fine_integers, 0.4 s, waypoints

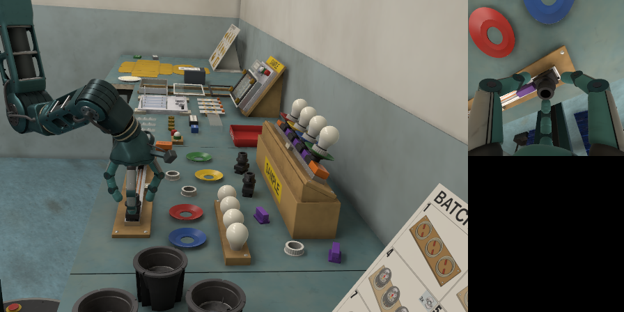R 408 -153 861, 1 1 -100, -77 -64 -2, 59, tips 0 -38 152, 32 19 153, -33 19 152. Base. Camera 630 -1074 1318, -1 94 -34, 100 4 7
40831,-15305,86133,-28264,13345,-34,5909,0,-3801,15236,3230,1865,15260,-3312,1912,15216,0,0,0

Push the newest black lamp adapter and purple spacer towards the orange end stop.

40354,-12899,83983,-28364,13420,11,5976,0,-3824,15234,3246,1866,15244,-3291,1954,15192,-2,0,0
